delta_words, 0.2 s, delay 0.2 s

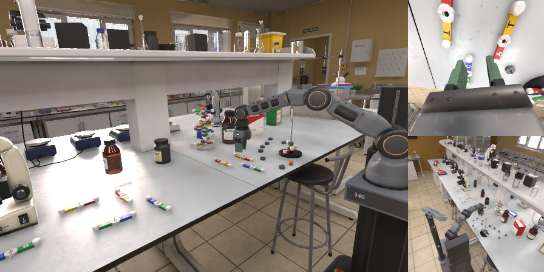R 172 384 1151, -5 100 4, 49 -1 87, 40. Base. Camera 1369, -1 26 97, 100 5 0

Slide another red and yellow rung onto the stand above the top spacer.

R left 73 down 16 near 16 tipaway 12 cw 21 tipleft 14 B500500500
